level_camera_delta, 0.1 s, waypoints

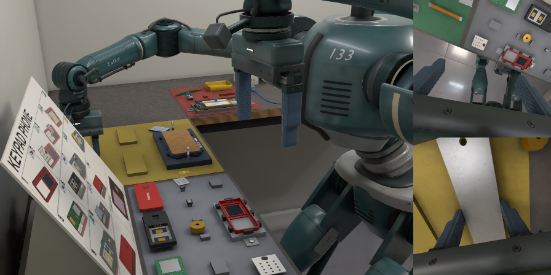R -305 453 1011, 1 100 0, -97 1 -26, 56. L 75 227 626, 0 100 0, -42 0 91, 110. Base. Camera 475, -1 37 93, 100 3 0

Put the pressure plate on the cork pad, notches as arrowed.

R518459509500498500492 L500500500 B500500500
